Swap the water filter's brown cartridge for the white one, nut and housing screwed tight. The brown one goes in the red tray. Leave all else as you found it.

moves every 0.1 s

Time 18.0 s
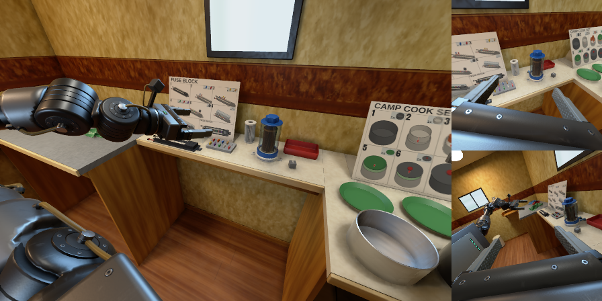C532 R598545305414507550550514585110e644572213 L479552373569529566562525425110e370528312 E537532

hold
E490505
E465519
E431538
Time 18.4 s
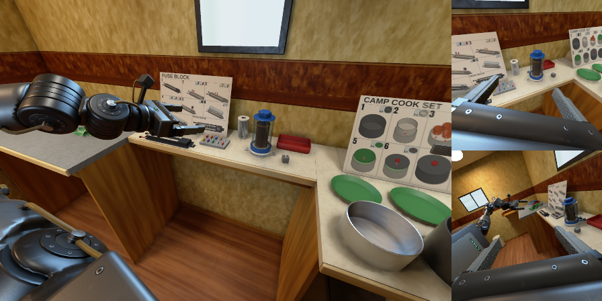C534 R593544312410507544544514589110e645571224 L469551371564529571567525430110e364528303 E533534

E399555
E380566
E379566
E397556
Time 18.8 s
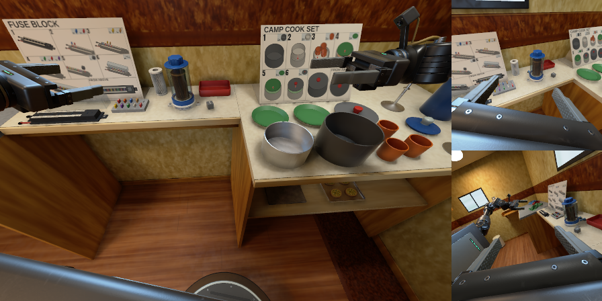C549 R543539348400507497498514599110e630565294 L406545344524529593592525468110e345522235 E506549

E431537
hold
hold
hold
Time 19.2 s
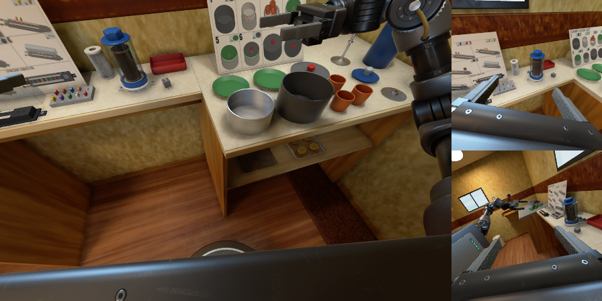C555 R522537355402507480481514597110e617563317 L387543327508529595596525485110e346520209 E496554

hold
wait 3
R500498500 L500498500
R500493500e500493500 L500493500e500493500
R500486500e500486500 L500486500e500486500
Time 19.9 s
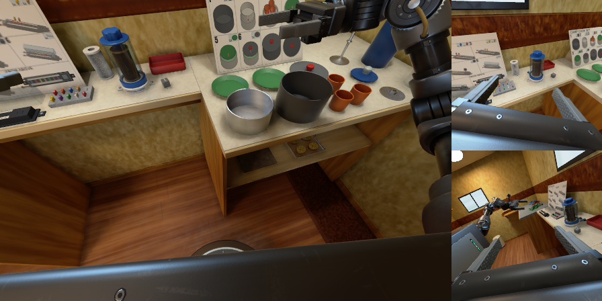C555 R521537356402507480481514597110e616563318 L387543327507529595596525485110e346520208 E495554

R500479499e500479500 L500479500e500479500
R500475499e500476500 L500475499e501476500
R500471500e499473501 L500471499e502473499
R500473500e499475501 L500473500e501474499
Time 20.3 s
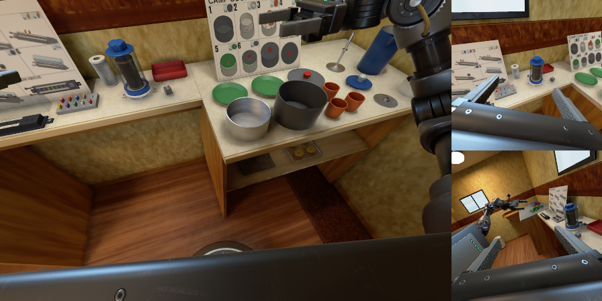C555 R521535356402507480481514597110e616564318 L387541327507529595596525485110e347520208 E495554

R500476500e500476500 L500476500e500476500
R500476500e500476500 L500476500e500476500
R500477500e500477500 L500477500e499477501
R500475500e500476500 L500475500e500476501
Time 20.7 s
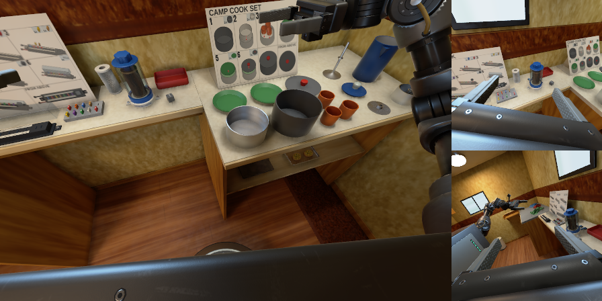C555 R521535356402507480481514597110e616564318 L387542327507529595596525485110e347520208 E495554

R500477500e501477500 L501477500e500477501
R500479500e501478500 L500478500e500478500
R501478500e500478500 L500478500e500477500
R501477500e500477500 L500477500e500477500
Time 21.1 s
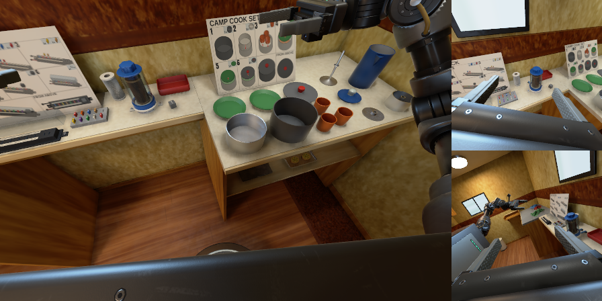C555 R521535356402507480481514597110e616564318 L387542327507529595596525485110e347520208 E495554

R500477499e500477500 L500477500e500478500
R500478499e500478500 L500478500e500479500
R500478500e500479500 L500478500e500479500
R500478500e500479500 L500479500e500479500
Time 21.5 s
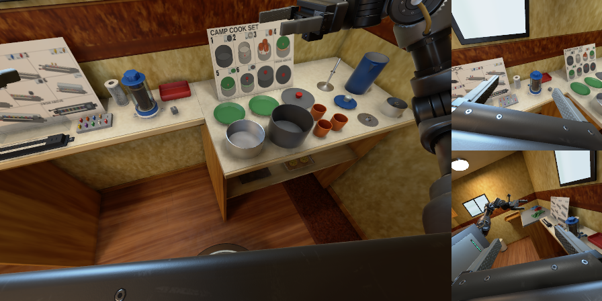C555 R521535356402507480481514597110e616563318 L387541327507529595596525485110e347519208 E495554

R500479500e500479500 L500479500e500479500
R500482500e500480499 L500481500e499481501
R500487500e501484499 L501487499e497485501
L501494499
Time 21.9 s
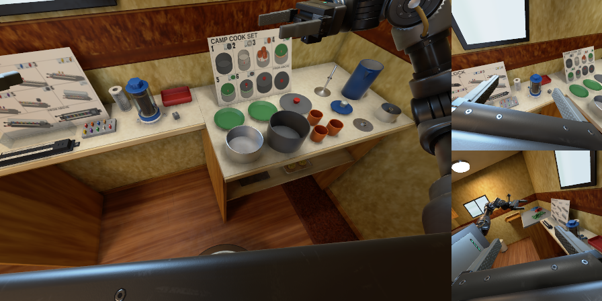C555 R521537356402507479481514597110e616564318 L387543327507529595596525485110e346520208 E495554

R500498500
hold
hold
L500499500
hold
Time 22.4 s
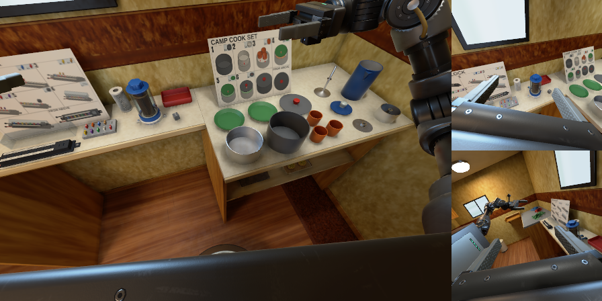C555 R521537356402507480481514597110e616563318 L387543327507529595596525485110e346520208 E495554

R501501499499501499500
R504506498498502496500
R509511496497505491500
R514516495495508486500
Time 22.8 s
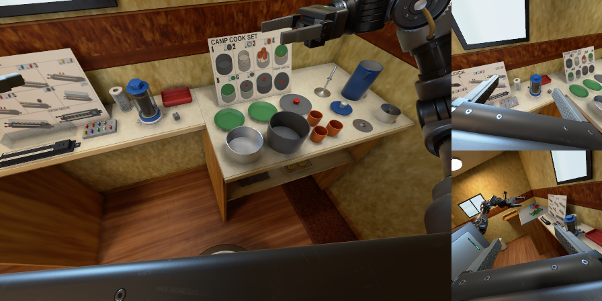C555 R523539355402512482484518597110e618563316 L387543327507529595596525485110e346520208 E495554

R516519493494510483500
R516520493493512482500
R515518494494513482500
R514518496493513482500
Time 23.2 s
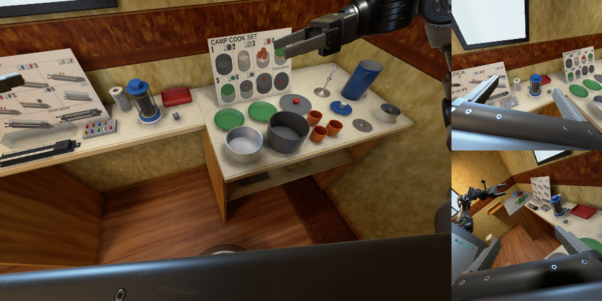C555 R528547353406533495505527596110e625558312 L387543327507529595596525485110e346520209 E495554

R514517496494513483500
R514518496494514483500e513478491
R515516495495515483500e514473488
R515516495495516483500e511470488
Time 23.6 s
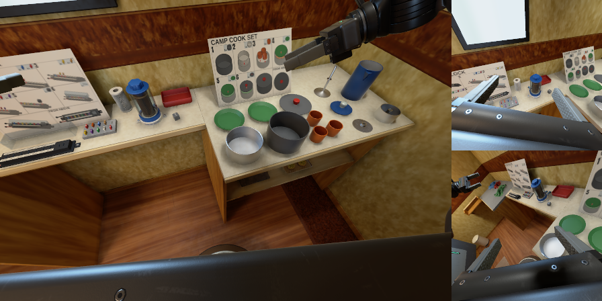C555 R535554351418556510532531589110e629551308 L387544327507529595596525485110e346520208 E495554

R515515495495516484500e510471489
R515516496495517485500e507470489
R515515496496517485500e505469490
R516516496496517486500e502470491
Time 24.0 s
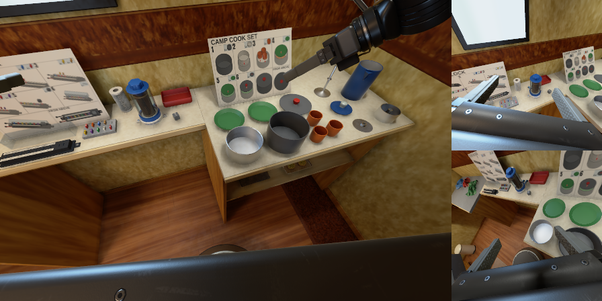C555 R540560349434572523557527577110e633539304 L387543327507529595596525485110e346520208 E495554

R516514495497518486500e499469493
R517515495498518486500e497469494
R517515494499518486500e495469495
R518516494499519487500e492469496
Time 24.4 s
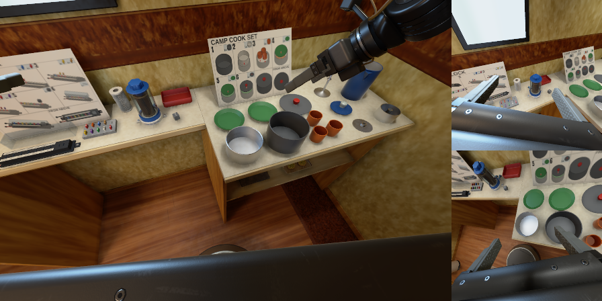C555 R547566347456583535578517560110e632528301 L387543327507529595596525485110e346520209 E495554

R518516494499519487500e490467497
R519517494500519487500e487467498
R519515493501517489500e486471498
R516513494501514491500e488477499
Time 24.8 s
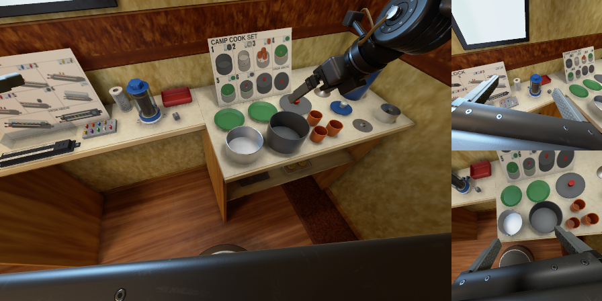C555 R554573345479588543592503539110e628516300 L387543327507529595596525485110e346520209 E495554

R511509495500509494500e491485500
hold
hold
R500500500500500500500
hold
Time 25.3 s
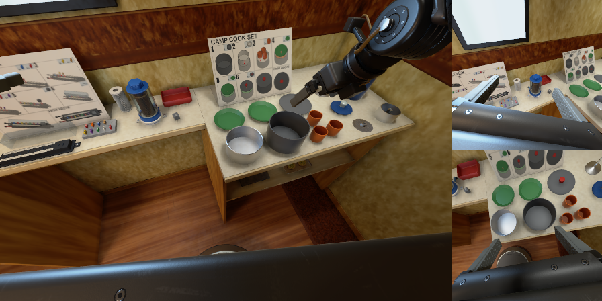C555 R556574344484588544594500533110e625512300 L387543327507529595596525485110e346520208 E495554

R500500500
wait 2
L499502502
L498505504499501499500
L497508506499502499500e493515506
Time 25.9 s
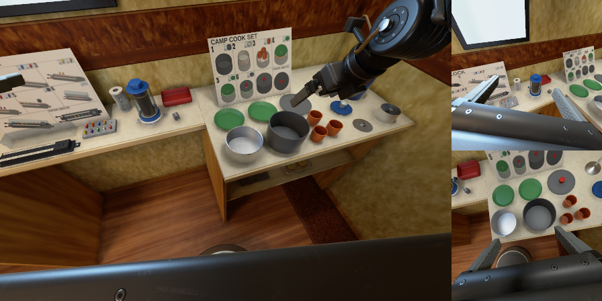C555 R556574344484588544594500533110e625512300 L386544327508529595596524485110e346521209 E495554

L497510508498503498500e491520509
L498514510498504498500e490525512
L500518512497505498500e490527515
L504521515497507498500e489533519
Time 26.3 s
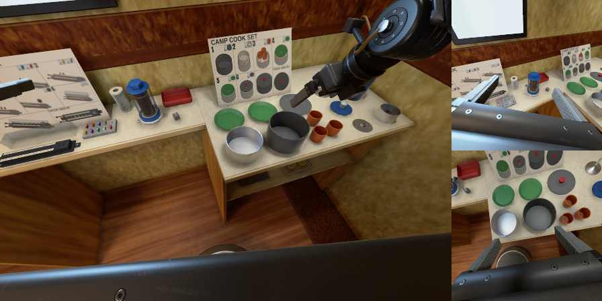C555 R556575344484588544594500533110e626512300 L386548330513531594596522480110e342530213 E495554

L508523518497508498500e490535526
L513527522496510498500e490537531
L519529524496513498500e492537537
L527531527496516499500
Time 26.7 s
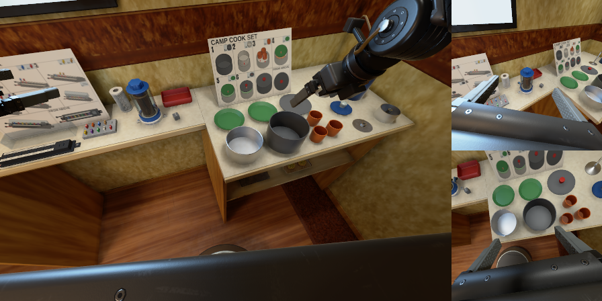C555 R556574344484588544594500533110e626512300 L390559339527536589592517465110e339544225 E495554

R500500500 L536531528496518500500e498537549
L546532528496520502500e503534557
L555529528497523503500e508527562
L563528526497525505500e514523567
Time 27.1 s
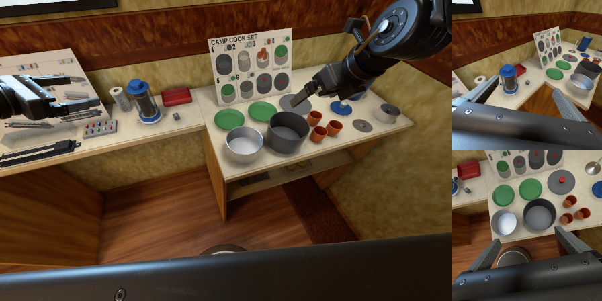C555 R556575344484588544594500533110e626512300 L404570349546540579582516445110e340557246 E495554

L571526523498528506500e520517571
L577524518499529508500e526509573
L579521513500531510500e532500573
L581519507501532512500e538491573
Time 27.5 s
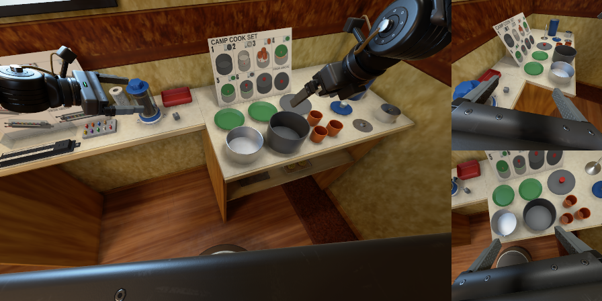C555 R556574344484588544594500533110e626512300 L436581357570548553549522415110e349561274 E495554

L578517502502532514500e543484568
L575517496503532516500e548475566
L569516492504532517500e552470560
L561515490504532518500e557464553
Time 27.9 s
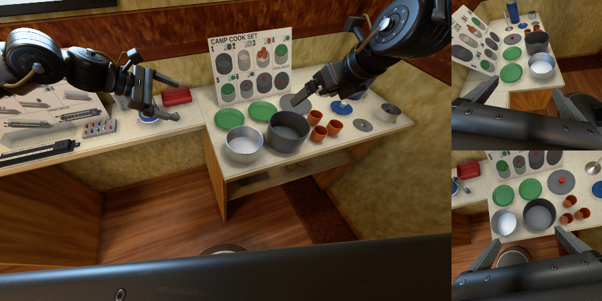C555 R556574344484588544594500533110e625512300 L462587357576560526509530405110e367553299 E495554

L553513488505530519500e559460545
L544514488505529521500e561456538
L535511489506527521500e562457530
L527509492506525521500e562456522
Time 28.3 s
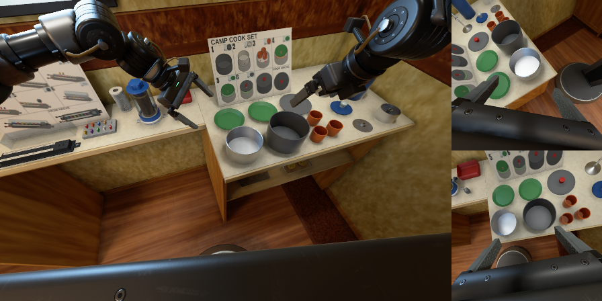C555 R556574344484588544594500533110e625512300 L482593353563578502463532413110e391537315 E495554

L520506494506522520500e561457515
L513504496506520520500e560456508
L508501499506518520500
L504499501506516519500
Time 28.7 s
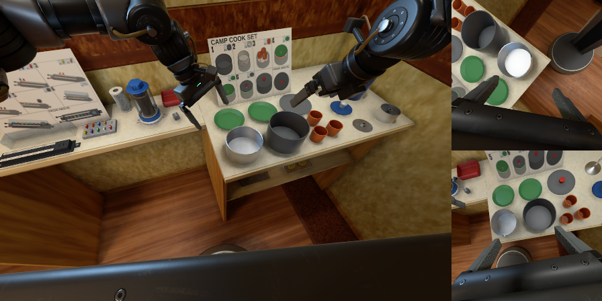C555 R556574344484588544594500533110e625512300 L489595351536593493429522434110e414521319 E495554

L502495503505513517500e549470496
L499494504505511516500e544472493
L498492504505509514500e540475491
L498492504504508512500
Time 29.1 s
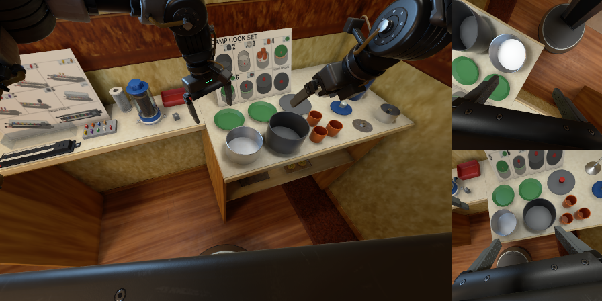C555 R556575344484588544594500533110e625512300 L489594352514599496416509447110e431511316 E495554

L498492504504506510500
L498493504503505508500
L498495503502504506500
L498496502501502504500
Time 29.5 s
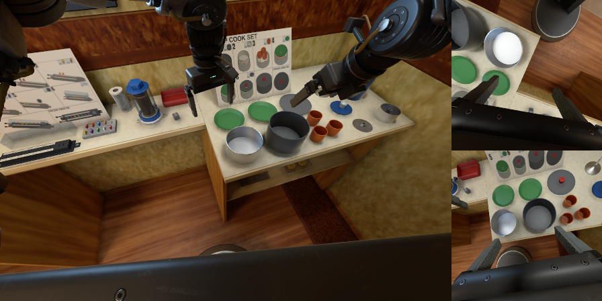C555 R556574344484588544594500533110e625512300 L489590354502600499411501454110e441506314 E495554

hold
L499499500501500501500
hold
hold
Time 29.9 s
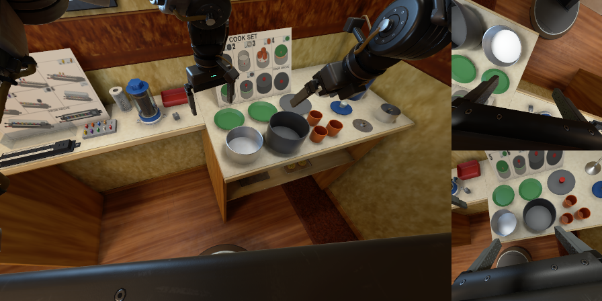C555 R556574344484588544594500533110e625512300 L488590354500600500411500454110e442505313 E495554

hold
B500500503
B500500511
L500500500 B500500523
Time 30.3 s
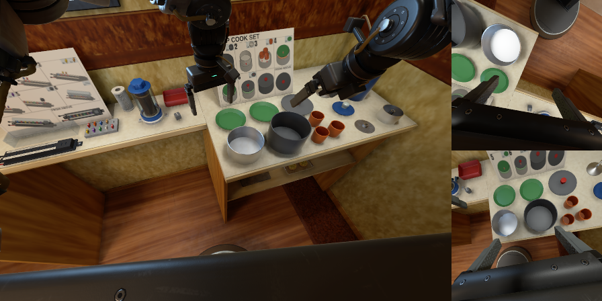C555 R556574344484588544594500533110e626512299 L488590354500600500411500454110e442505314 E495554

L498500500 B500500535
R497500501 B500500546
B500500556
L498500500 B500500563
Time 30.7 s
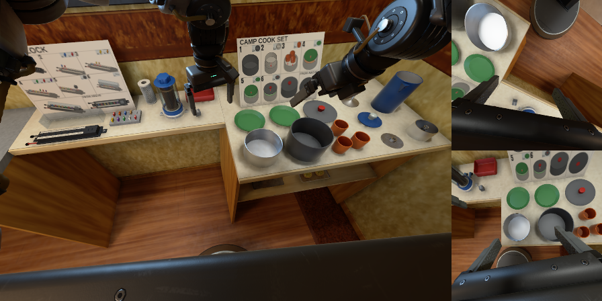C555 R556574344484588544594500533110e627512297 L488590354500600500411500454110e444505314 E495554

R499499500 B500500571
B500500575
B500500579
R498500500 B500500581
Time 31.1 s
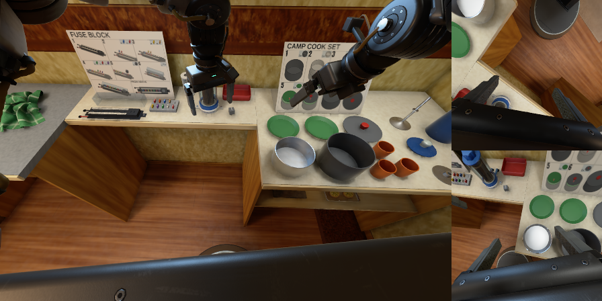C555 R556574344484588544594500533110e627512296 L488590354500600500411500454110e444505315 E495554

L499500499 B500500582
B500500581
B500500577
B500500573
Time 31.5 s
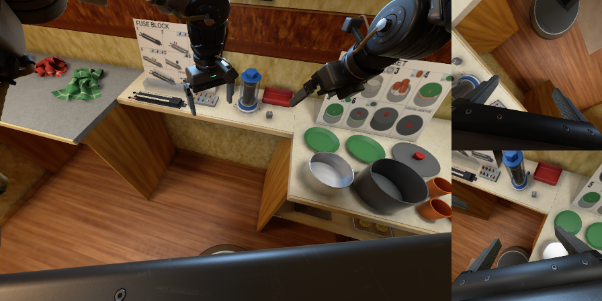C555 R556574344484588544594500533110e625512300 L488590354500600500411500454110e442505313 E495554

B500500566
R501499499 B500500558
L501499500 B500500549
R502500499 B500500539
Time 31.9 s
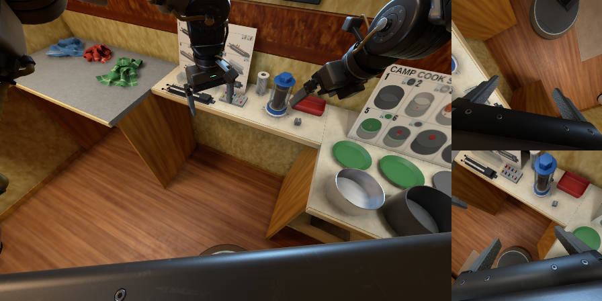C555 R556574344484588544594500533110e625512300 L488590354500600500411500454110e442505313 E495554

B500500528
R502500499 L502500499 B500500516
R502500499 L503500499 B502500506
B508500500
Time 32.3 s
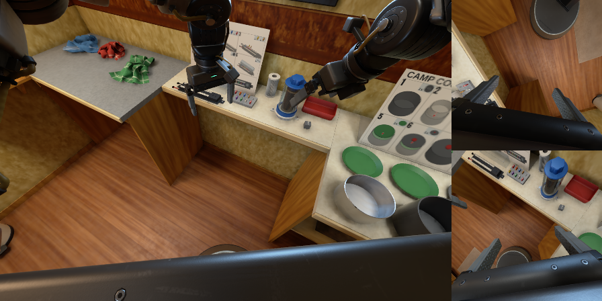C555 R556574344484588544594500533110e626512300 L489590354500600500411500454110e442505313 E495554

B519500499
B531500499
B542500499
R498502505 B551500499
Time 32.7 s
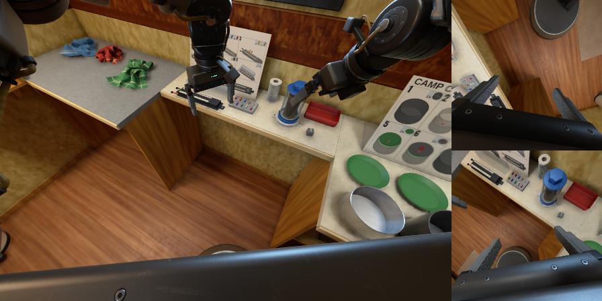C555 R556574344484588545594500533110e625512301 L489590354500600501411500454110e442505314 E495554

B558500499
L500500501 B564500499
B567500498
B570500498
